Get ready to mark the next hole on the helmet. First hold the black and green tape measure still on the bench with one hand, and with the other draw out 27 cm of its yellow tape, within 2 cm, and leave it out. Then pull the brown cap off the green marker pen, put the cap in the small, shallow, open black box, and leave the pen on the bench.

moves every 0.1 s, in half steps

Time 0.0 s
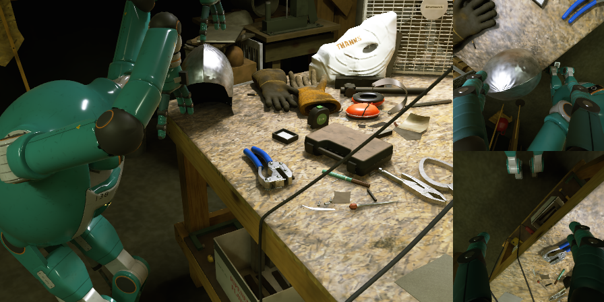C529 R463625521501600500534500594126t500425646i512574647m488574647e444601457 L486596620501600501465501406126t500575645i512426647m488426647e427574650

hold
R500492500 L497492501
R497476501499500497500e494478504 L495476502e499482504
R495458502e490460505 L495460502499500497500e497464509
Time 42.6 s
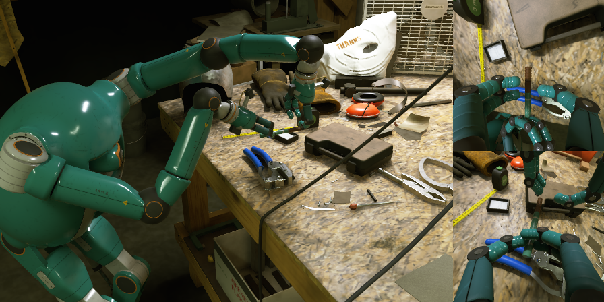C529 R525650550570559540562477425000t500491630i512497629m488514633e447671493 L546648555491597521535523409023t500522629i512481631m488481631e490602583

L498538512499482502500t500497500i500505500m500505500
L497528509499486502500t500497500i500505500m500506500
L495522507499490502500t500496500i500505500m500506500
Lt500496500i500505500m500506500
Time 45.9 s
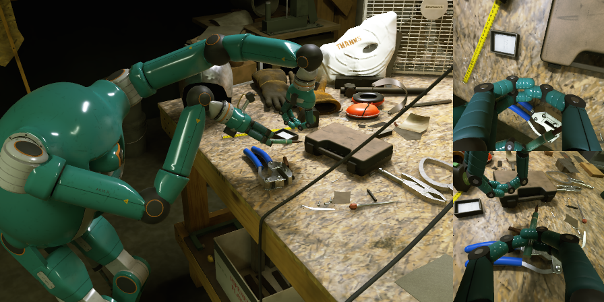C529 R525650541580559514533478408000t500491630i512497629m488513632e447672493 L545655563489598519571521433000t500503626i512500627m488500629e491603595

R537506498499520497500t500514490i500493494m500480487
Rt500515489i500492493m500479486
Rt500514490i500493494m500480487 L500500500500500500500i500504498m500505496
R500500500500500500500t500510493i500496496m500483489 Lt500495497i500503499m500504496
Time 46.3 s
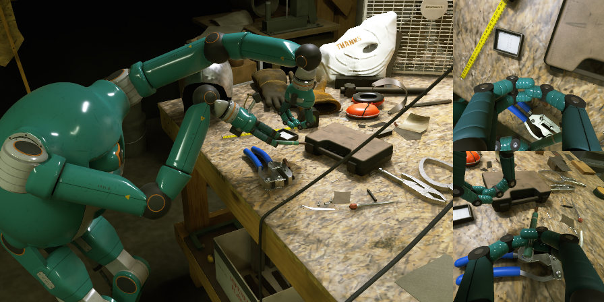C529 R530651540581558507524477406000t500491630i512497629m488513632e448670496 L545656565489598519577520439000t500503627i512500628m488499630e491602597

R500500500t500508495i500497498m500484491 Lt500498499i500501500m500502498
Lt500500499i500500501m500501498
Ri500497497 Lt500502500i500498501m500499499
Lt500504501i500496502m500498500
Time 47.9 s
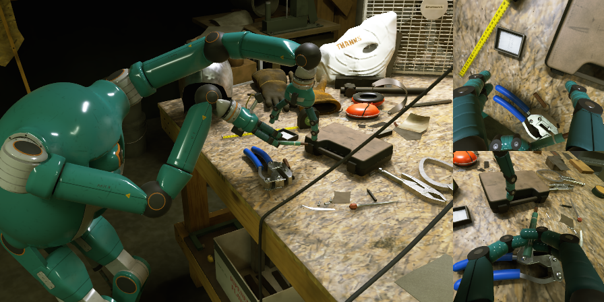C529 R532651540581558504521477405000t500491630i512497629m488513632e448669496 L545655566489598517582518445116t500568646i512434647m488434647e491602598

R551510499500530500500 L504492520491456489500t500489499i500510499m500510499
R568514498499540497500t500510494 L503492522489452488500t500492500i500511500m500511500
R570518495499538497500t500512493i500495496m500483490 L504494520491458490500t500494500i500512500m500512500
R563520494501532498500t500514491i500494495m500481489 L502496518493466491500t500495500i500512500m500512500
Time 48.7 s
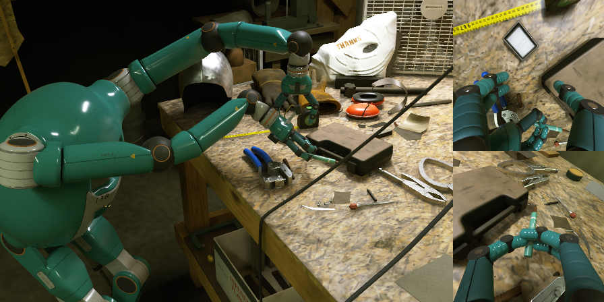C529 R558663536576557470480476405000t500491630i512496629m488513633e451646514 L546653572498600502600503495070t500549645i512462647m488462647e487599614

R530562481 L502498511496476494500t500491500i500512500m500512500
R517550489 L502498507497484497500t500491500i500512500m500512500
R508538494501500498500t500517487i500491492m500478485 L501498504499492497500t500490500i500512500m500512500
R503522499t500514490i500494494m500480487 Lt500488500i500511500m500511500
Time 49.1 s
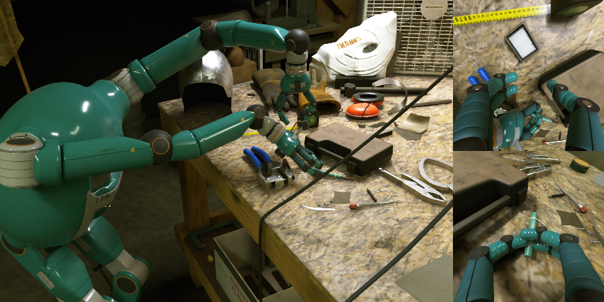C529 R561672534576557469479477405000t500491630i512496629m488513633e450643517 L547652574500600500600500506047t500539646i512475647m488475647e486598617

R500514500t500510493i500496496m500483489 Lt500488500i500505500m500505500
R500508500t500509495i500498498m500485491 Lt500488500i500504500m500504500
Lt500488500
Rt500510494i500497497m500484490 Lt500494498i500507498m500507498
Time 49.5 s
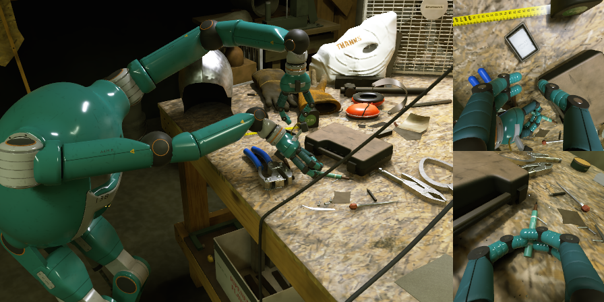C529 R561674534577556469479477405000t500491630i512497629m488513632e450644517 L546652574500600500600500505023t500522646i512481647m488482647e486598617

Rt500512492i500495496m500483489 Lt500498500i500501500m500501500
Rt500513491i500494495m500481488 Lt500495499i500504499m500504499
Rt500515489i500492494m500480487 Lt500486496i500509497m500508497
Rt500517488i500491493m500478486 Lt500500501i500499500m500499500
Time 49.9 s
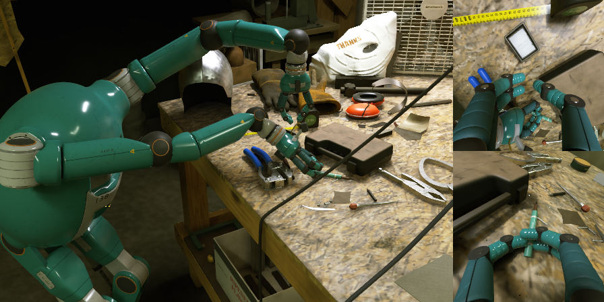C529 R561674534577556469479477405000t500491630i512496629m488513632e450644517 L546652574500600500600500505012t500516644i512487645m488487645e486598617

Rt500518486i500490491m500477484 L501500498t500503501i500495501m500495501
Lt500506502
hold
L500500500
hold
Rt500515489i500492493m500481488
Rt500506496i500497497m500492496 L500500500
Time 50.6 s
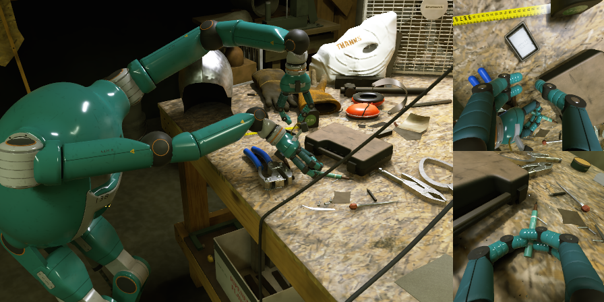C529 R561674534577556469479477405000t500491630i512496629m488513632e450644517 L546652573500600500600500505020t500519645i512482646m488482646e486598617

Rt500499500i500501500m500501500
Rt500498500i500502500m500502500
Rt500496500i500503500m500504500
Rt500495500i500504500m500505501
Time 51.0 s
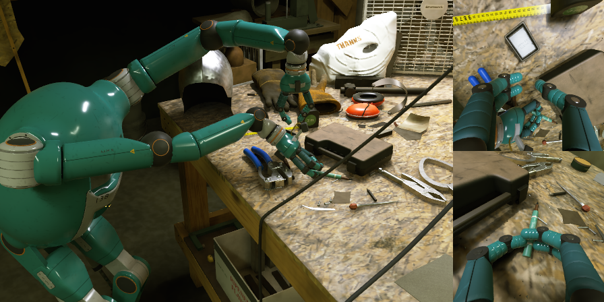C529 R561674534577557469479477405000t500489630i512498629m488514632e450644517 L546652573500600500600500505020t500519645i512482646m488482646e486598617

Rt500490501i500516501m500512500
Rt500492500i500519502m500512499
Ri500516501m500511498
R500500500t500497499i500509501m500503499
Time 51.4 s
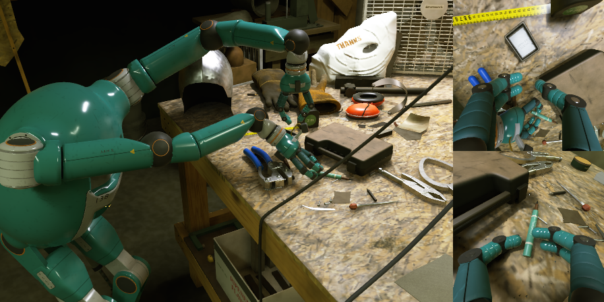C529 R561674534576557469479477405023t500481630i512515630m488526631e450644517 L546652573500600500600500505020t500519645i512482646m488482646e486598617

Rm500495499
Rt500498500i500502500m500492500
hold
hold
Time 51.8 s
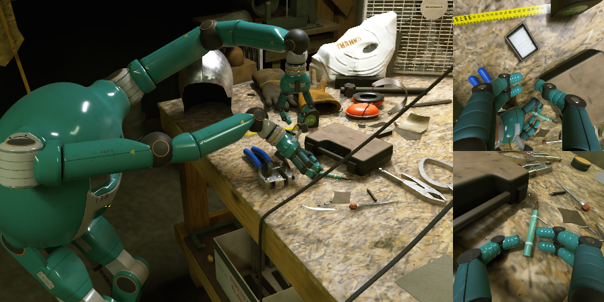C529 R561674534576557470479477405024t500479629i512519631m488521630e450644516 L546652573500600500600500505020t500519645i512482646m488482646e486598617

hold
R500500500
Rt500499501
hold
R500498500
R500482500
R499462502
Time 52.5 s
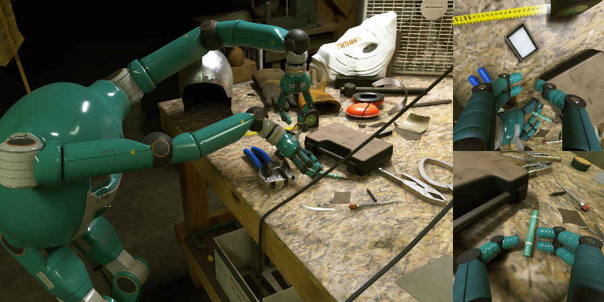C529 R561674534576557470479477405024t500479630i512519630m488520630e450644516 L546652573500600500600500505020t500519645i512482646m488482646e486598617

R485440506t500501500
R470426513
R457432508499496502500
R449444501500492500500e504546459
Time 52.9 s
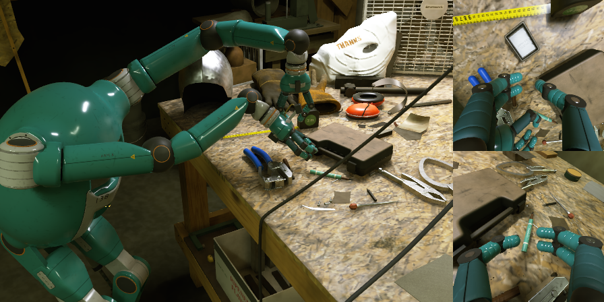C529 R555659536577557470480477405023t500479630i512519630m488520630e451647512 L546652573500600500600500505020t500519645i512482646m488482646e486598617

R441456492500490500500e501554454 L499500497
R432464487500486500500 L495504483
R425472478499482502500 L492506470
R418478469499478502500 L487508451
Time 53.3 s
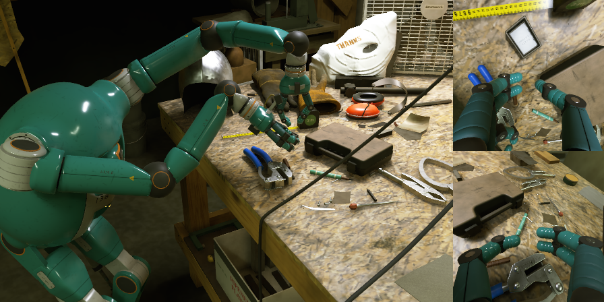C529 R541651533579557479490477403023t500479630i512519630m488520630e450660502 L546653570500600500600500505020t500519645i512482646m488482646e486598616

R407482463500474500500 L481512432e505494461
R404484460500474500500 L478518418e506494451
R408486460499474502500 L476520416500498500500
R421488466499476502500e483534456 L478526424
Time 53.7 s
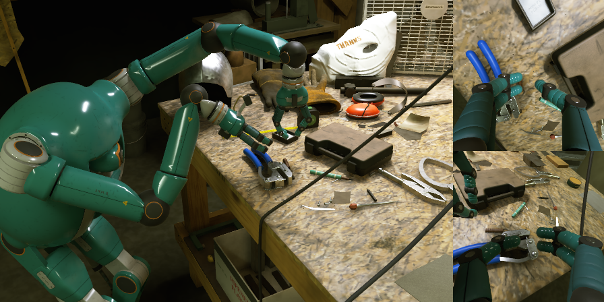C529 R521647525582557494509477403023t500479630i512519630m488520630e446673491 L541656554500600500600500506020t500519645i512482646m488482646e488597606

R433494473499480502500e487524464 L484534442
R452494481499486502500 L490538461
R476496490 L496538482
L499534497
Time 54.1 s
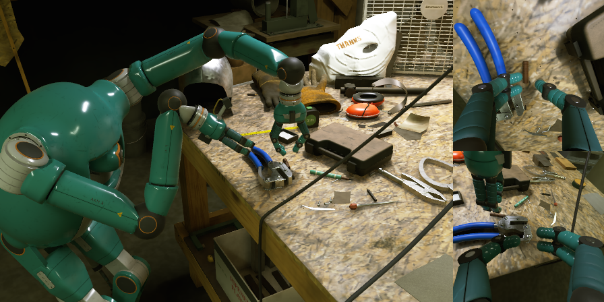C529 R510645520582557503519477405023t500479630i512519630m488520630e444677485 L539664545500600500600500506020t500519645i512482646m488482646e490600600

R502500501500500500500
hold
R500500500 L500500500
hold
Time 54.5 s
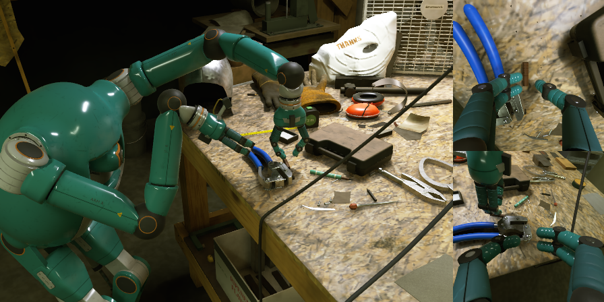C529 R511645520582557503519477405023t500480630i512519630m488520630e444677485 L539666545500600500600500506020t500519645i512482646m488482646e490601601

L499504504500502500500
L494514513500504500500
L490522516500506500500
L494526511
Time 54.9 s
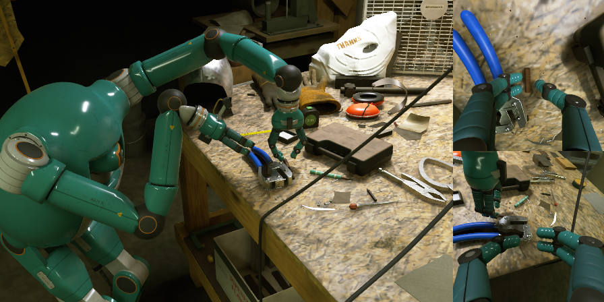C529 R511645520582557503519477405023t500479630i512519630m488520630e444677485 L537669547500600500600500503020t500519645i512482646m488482646e490601603

L497526503
L500522500
L500516500
hold
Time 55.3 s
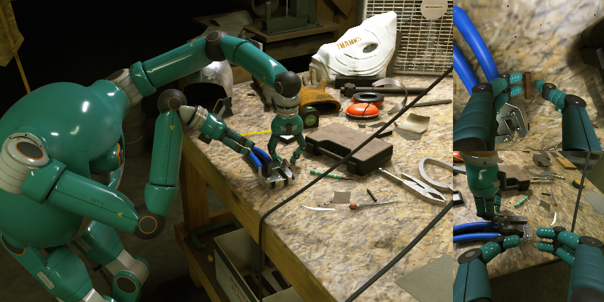C529 R511646520582557503519477405023t500480630i512519630m488520630e444677485 L537673547500600500600500503020t500519645i512482646m488483646e491603604

L500502500
Lm500499501
hold
L500502500t500496500i500504500m500504500
L502504501m500505500
L502506501t500496500i500504500m500505500
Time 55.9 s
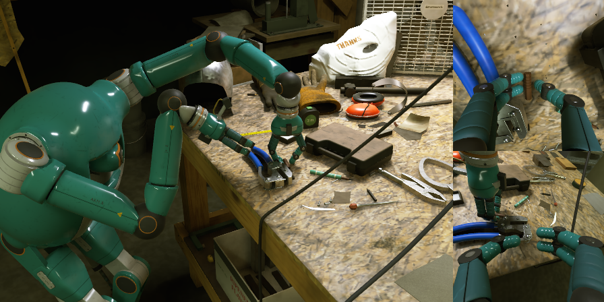C529 R511645520582557503519477405023t500479630i512519630m488520630e444677485 L537674547500600500600500503016t500517645i512484646m488484646e491603604

Lt500496500i500504500m500505500
Lt500496500i500504500
Lt500496500i500504500m500505500
Lt500499500i500501500m500501500
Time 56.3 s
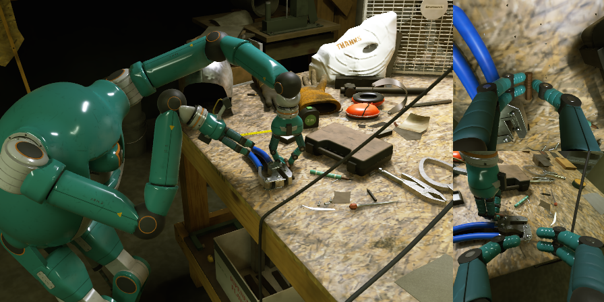C529 R511645520582557503519477405023t500479630i512519630m488520630e444677485 L537674547500600500600500503008t500513646i512488647m488488647e491603604

Lt500496498i500503499m500503499
Lt500492496i500505497m500506497
Lt500491496i500507497m500507497
hold
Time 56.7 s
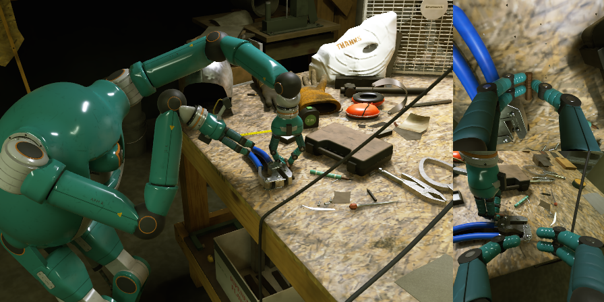C529 R511646520582557503519477405023t500479630i512519630m488520630e444677485 L538674547500600500600500503006t500512645i512488646m488489646e491603604

hold
L500494500
L501484503
L504464508500498500500
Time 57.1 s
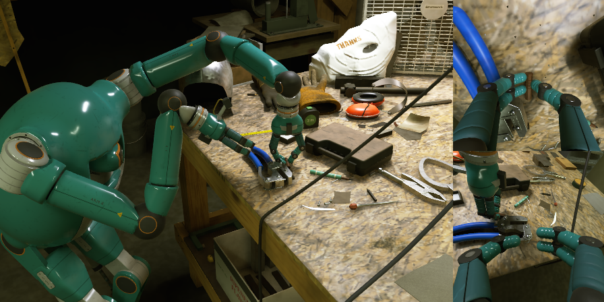C529 R511646520582557503519477405023t500480630i512519630m488520630e444677485 L538672547500600500600500503006t500512645i512489646m488489646e491603604

L505452521502492501500
L506454549510478501500
L507468577516464501500e487474519
L508480594521456501500e488478523
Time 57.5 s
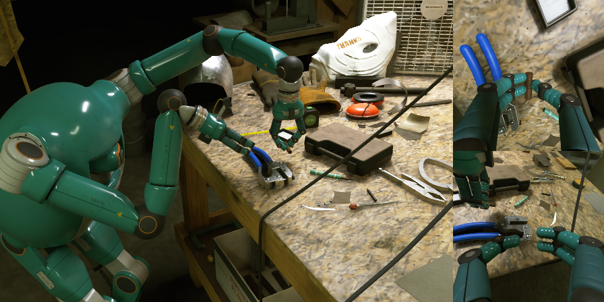C529 R511646520582557503519477405023t500479630i512519630m488520630e444677485 L539664558499600506598500518006t500512645i512489646m488489646e488598607

L507486596521454501500
L508490594520456503500
L507494589518458502500
L507498577516462501500
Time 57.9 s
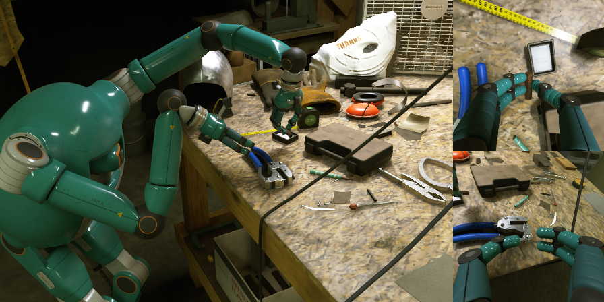C529 R511645520582557503519477405023t500480630i512519630m488520630e444677485 L540661578493598519587497549006t500512645i512489646m488489646e486597613

L506504563515468501500
L502516543510480501500
L502524524506490502500
L501518509504496501500
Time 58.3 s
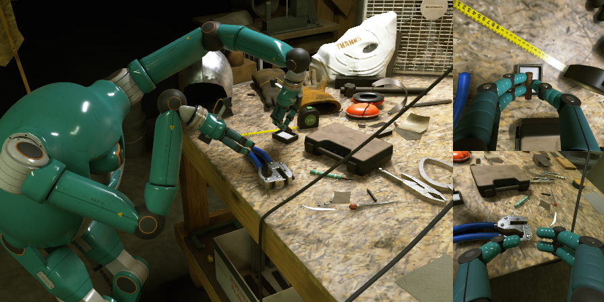C529 R511645520582557503519477405023t500480630i512519630m488520630e444677485 L540663588488596524578494562006t500512645i512489646m488489646e487599616

hold
hold
hold
L499512502
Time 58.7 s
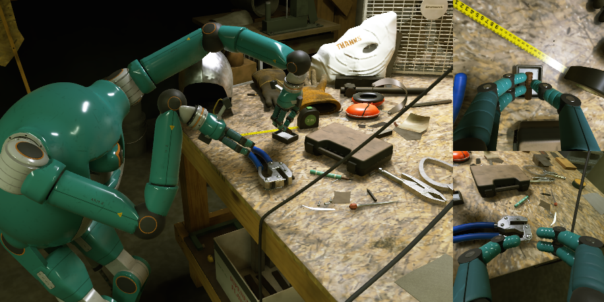C529 R511645520582557503519477405023t500479630i512519630m488520630e444677485 L541665588487596526577493563006t500512645i512489646m488489646e487599615

L500522506
L500522506
L499516502
hold
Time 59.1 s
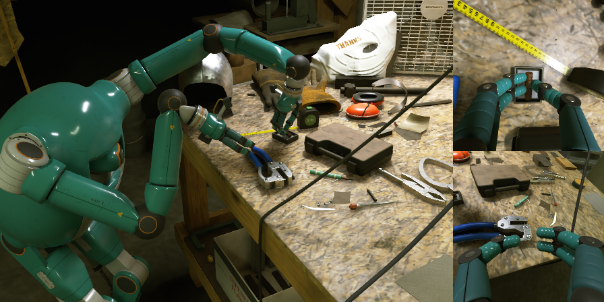C529 R511645520582557503519477405023t500479630i512519630m488520630e444677485 L540669589487596526578493563006t500512645i512489646m488489646e487600616

hold
hold
Lt500496498i500503499m500503499
Lt500499500i500501500m500501500
Lt500502500i500498500m500498500
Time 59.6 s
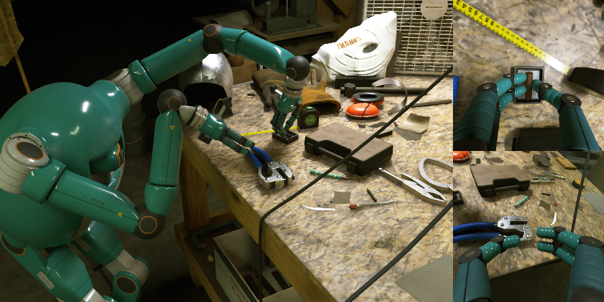C529 R511645520582557503519477405023t500479630i512519630m488520630e444677485 L540669589487596525578493563007t500513645i512488646m488489646e487601616

Lt500503500i500497500m500497500
Li500497500m500497500
Lt500502500m500497500
Lt500502500i500498500m500497500
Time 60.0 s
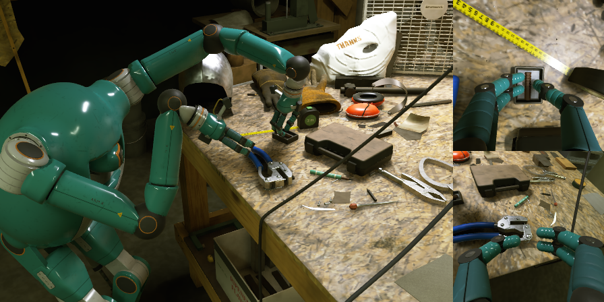C529 R511645520582557503519477405023t500480630i512519630m488520630e444677485 L540669589487596525578493563013t500516645i512485646m488485646e487600616

Li500498500
hold
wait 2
L500498500
L500488500
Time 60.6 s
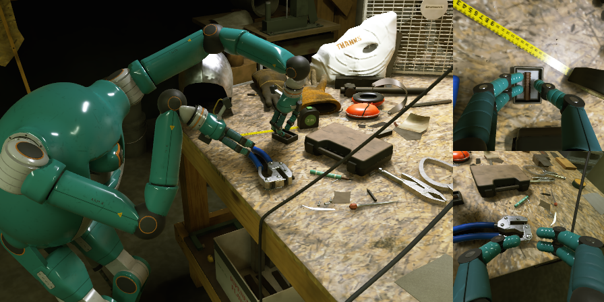C529 R511646520582557503519477405023t500479630i512519630m488520630e444677485 L540669589487596526578493563016t500517645i512484646m488484646e487600616

L501468498t500501500
L500450487
L499436466
L501432449
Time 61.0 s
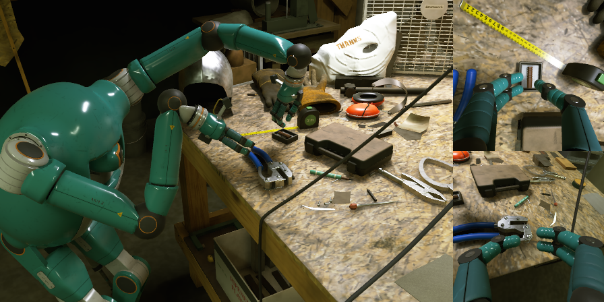C529 R511645520582557503519477405023t500479630i512519630m488520630e444677485 L541658584488596525578493563017t500518645i512484646m488484646e487597613

L501440443
L501450448
L501460456
L500472468
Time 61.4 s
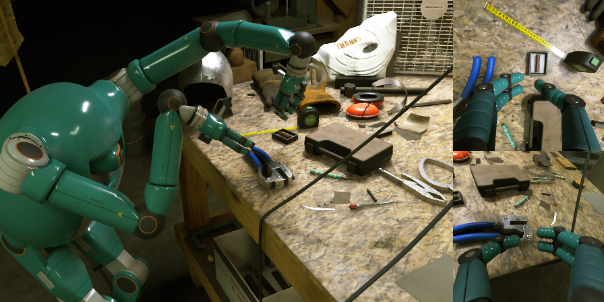C529 R511646520582557503519477405023t500480630i512519630m488520630e444677485 L541648575487596526578493563017t500518645i512484646m488484646e487595603

hold
L501498498
hold
hold
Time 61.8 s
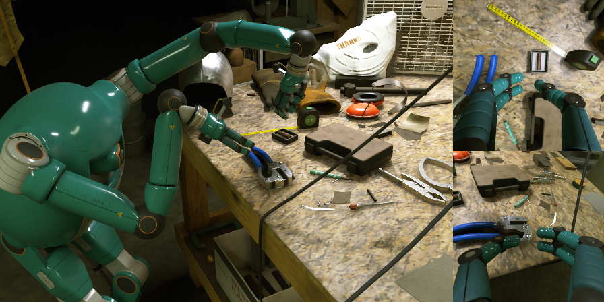C529 R511645520582557503519477405023t500479630i512519630m488520630e444677485 L541647573487596526578494563017t500518645i512484646m488484646e487595601

hold
hold
L500500500
hold
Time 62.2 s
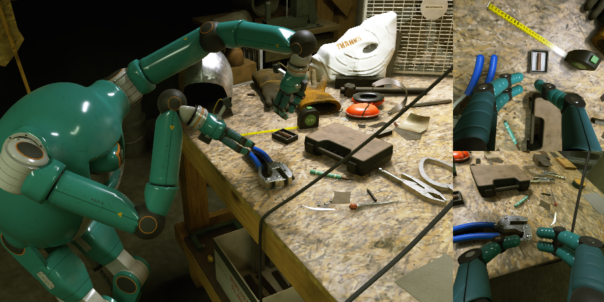C529 R511645520582557503519477405023t500479630i512519630m488520630e444677485 L541647573487596526578494563017t500518645i512484646m488484646e487595601

done
